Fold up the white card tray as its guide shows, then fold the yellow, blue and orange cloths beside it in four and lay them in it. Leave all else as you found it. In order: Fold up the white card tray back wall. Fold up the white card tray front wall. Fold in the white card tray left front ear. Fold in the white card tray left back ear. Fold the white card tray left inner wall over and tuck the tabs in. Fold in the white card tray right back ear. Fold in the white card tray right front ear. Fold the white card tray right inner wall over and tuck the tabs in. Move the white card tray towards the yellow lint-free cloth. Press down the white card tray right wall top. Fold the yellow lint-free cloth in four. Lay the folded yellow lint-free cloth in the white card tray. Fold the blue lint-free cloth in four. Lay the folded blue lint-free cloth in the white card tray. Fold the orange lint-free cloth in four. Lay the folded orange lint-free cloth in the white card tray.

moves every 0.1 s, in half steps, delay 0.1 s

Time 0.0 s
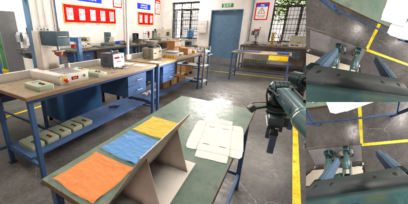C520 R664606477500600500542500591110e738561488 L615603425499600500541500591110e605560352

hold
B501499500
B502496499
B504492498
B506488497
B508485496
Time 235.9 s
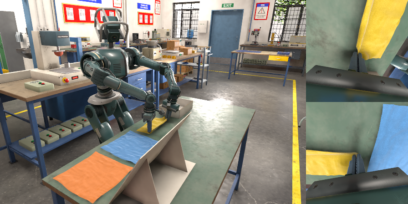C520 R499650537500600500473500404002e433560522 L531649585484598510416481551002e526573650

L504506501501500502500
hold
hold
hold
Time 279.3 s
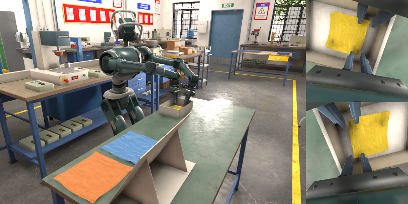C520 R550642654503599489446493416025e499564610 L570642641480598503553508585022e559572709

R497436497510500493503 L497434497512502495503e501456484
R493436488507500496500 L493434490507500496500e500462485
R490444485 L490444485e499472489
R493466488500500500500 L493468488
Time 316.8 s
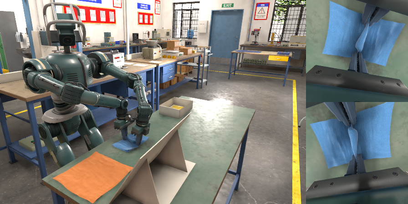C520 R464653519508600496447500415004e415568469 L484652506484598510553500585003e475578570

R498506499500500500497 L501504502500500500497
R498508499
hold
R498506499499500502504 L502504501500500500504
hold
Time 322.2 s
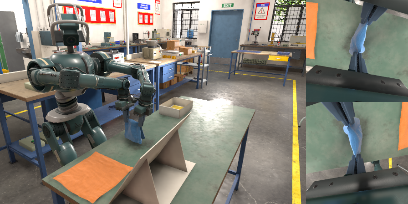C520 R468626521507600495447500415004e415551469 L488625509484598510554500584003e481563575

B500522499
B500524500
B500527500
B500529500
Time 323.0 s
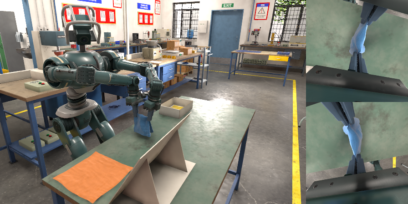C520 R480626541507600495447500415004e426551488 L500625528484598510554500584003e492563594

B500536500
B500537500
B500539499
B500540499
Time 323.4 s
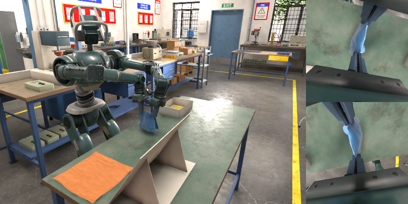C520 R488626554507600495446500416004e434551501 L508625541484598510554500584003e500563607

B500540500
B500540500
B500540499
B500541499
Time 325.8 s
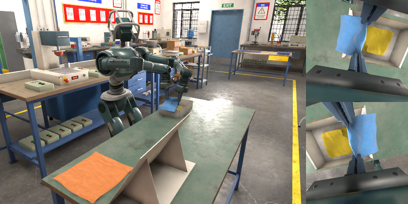C520 R531626624507600495446500416004e478551572 L552625611484598510555501584003e545563678

B500507500
hold
hold
hold
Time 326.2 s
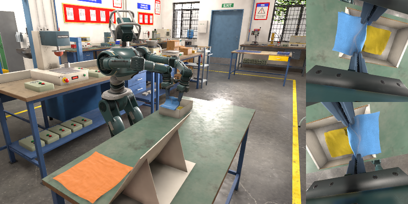C520 R533626626507600495446500416004e479551575 L553625613484598510555501584003e546563680

hold
hold
R506510510 L506510510500498500500
R511520520500498500500 L511520520
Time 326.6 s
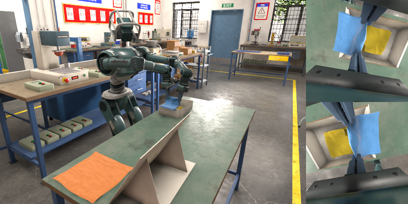C520 R533626626507600495446500416004e479551575 L553625613484598510554500584003e546563680

R515526527 L517526528
R518528530 L518528530
R518530532 L518528530
R518530532498500501500 L518530532498498501500
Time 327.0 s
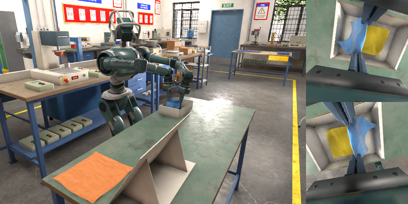C520 R536632632507600495447500415004e483555580 L556631619484598510554500584003e549566685

R518530530495500503500 L520530533495498503500
R518530530495500503500 L518530530495500503500
R517530528495500503500 L517530528495500503500
R515530527493500504500 L516530525493498504500
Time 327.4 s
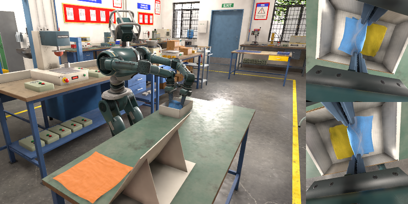C520 R540638639505600492447496416004e489559588 L560637626482598507553504584003e552569692

R514528525490500506500 L514528523490498506500
R512528522490502506500 L513528520488500507500e509510534
R510526515490502506500 L512526516490500506500e505512526
R507524512491500504500 L509522513493498504500e503516520
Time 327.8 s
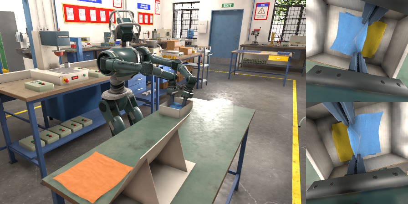C520 R543644643501599486446488417004e493564599 L563643630478597500552512584003e554573700

R506516508493500504500 L506518508493498504500e501512517
R503510505495500503500 L503510505
R501506502 L501506502
hold
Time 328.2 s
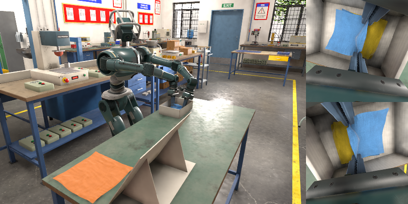C520 R544648645498598481447483417004e495566605 L564647632475597496551517584003e554575703

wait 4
L500498500
hold
hold
hold
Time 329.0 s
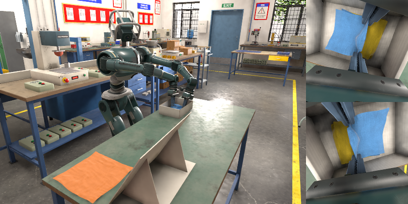C520 R544648645499598481447483417004e495566606 L564646632475597496552517584003e554575703

R501500502500500500514 L501500502500500500510
R503500505500500500521 L505500505500500500517
R504500507 L504500507
R504498507 L504498507
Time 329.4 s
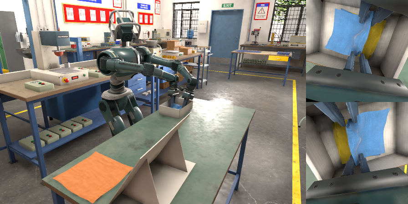C520 R544648646499598481447483417022e495567606 L565646633475597496552517584020e555575704

R504492507502500501500 L504492507
R504484507504500499500 L504484507502500499500
R504478507507500496500 L504478507507500496500
R504472507510500493500 L504474507510502493500
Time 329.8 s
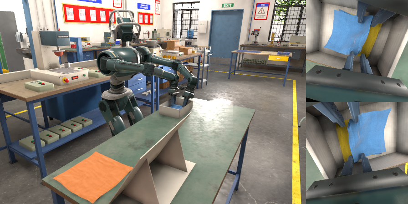C520 R545645647499599483447485417025e495566607 L566644634476597497552515584020e555574705

R505464505510500493500 L505464505512502493500
R503454505512498493500 L503454505512502493503
R500446500512498493500 L502446501512502493500
R497444495510500493503 L497444495512502493505
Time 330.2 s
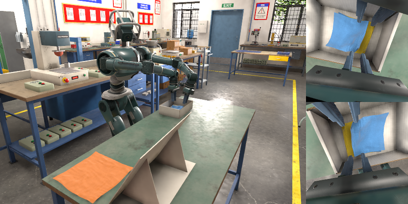C520 R546637648505600491447495416025e494562601 L567636636481598506553505584023e556569703

R493446488507500496500 L493446488
R490454485 L490454485e499472483
R493474490 L493472490
R497492497 L497490497
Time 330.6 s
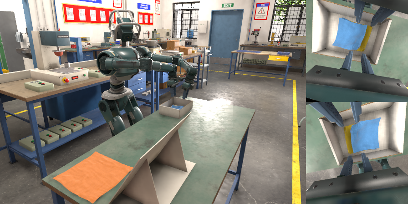C520 R545626646508600496447501415028e491555594 L565625633484598510554500584026e555563700

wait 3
R500500500
hold
hold
R474496468500504500503 L499498496501496498504
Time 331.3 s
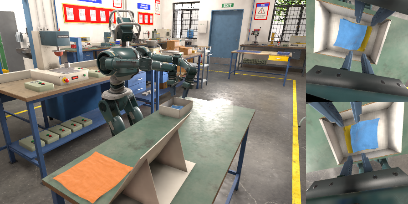C520 R544626646507600496447500415028e491555593 L565625633484598510554500584026e555562699

R448494435502508501506 L496494493501492498508
R440494418502510501500 L493492490501488496500
R443494421501514502500 L491494493501484496500
R452494426501520502500 L494498498501478496500
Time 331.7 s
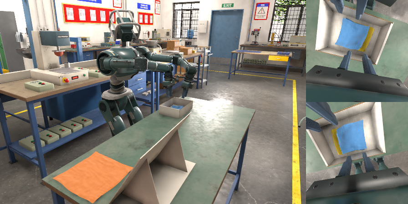C520 R534625633507600496442501419034e484553581 L564624631485598509548499588034e555562699

R459496426504528501500 L496498499501474496500
R465496426504534501500 L494498500501468496500
R469496427502536501500 L494500500501466496500
R475498433502536501500e453490462 L495500503501464496500
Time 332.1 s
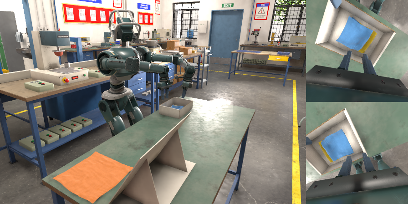C520 R526624617506600497426502433034e472552568 L562623631486599507528497596034e555561700

R480498438502536501500 L493500502502464494500e503492511
R487498451501538502500 L493500502502464494500
R496498463501538502500 L493500502501464496500
R503502474502536501500 L495500503501464496500
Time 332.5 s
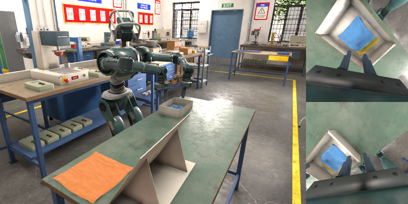C520 R522623605504600497410503456034e463550561 L561623632488599504502496600034e556560703

R508502479502536501500 L495498503499464496500
R510500480502536501500 L493498502500464494500
R509500482501538502500 L495500503502464494500
R507500481501538502500 L495500503503464497500e502490507
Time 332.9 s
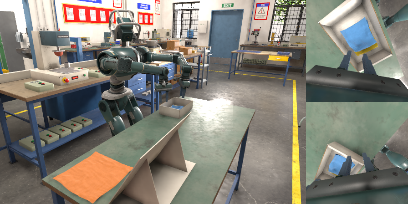C520 R523624600503600498402503482034e462551559 L560623633491600501475497597034e557560706

R509500482502536501500 L495500503501464496500
R509500482502536501500 L495498503501462496500
R509500484502536501500 L493500502501464496500
R509500482502536501500 L493500502502464494500
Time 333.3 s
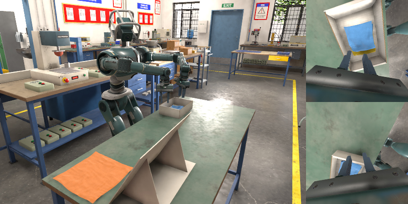C520 R525624596501600498400501510034e461551559 L559623633494600500449497586034e557559707

R507500481502536501500 L493500502502464494500
R507500481502538501500 L495500503501464496500
R509502482500538500500 L495500503501464496500e500490500
R510502480500536500500 L495500505501464496500
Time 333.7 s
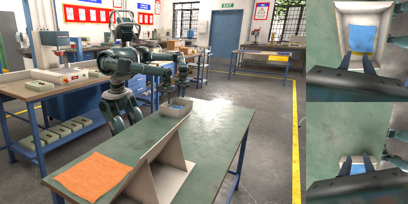C520 R527624592501600500407501537034e461552559 L557623634497600500428498570034e557558708

R507500481502532501500 L495498503501466496500
R505500489502522501500 L497500503501478496500
hold
hold
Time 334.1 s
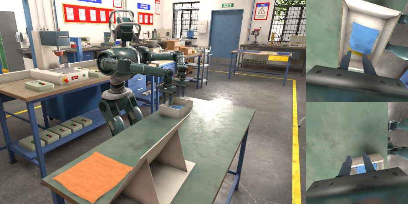C520 R528624589500600500416500555034e461552559 L556623634500600500416500554034e557557708

hold
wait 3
B500498500
B500496500
B500493500
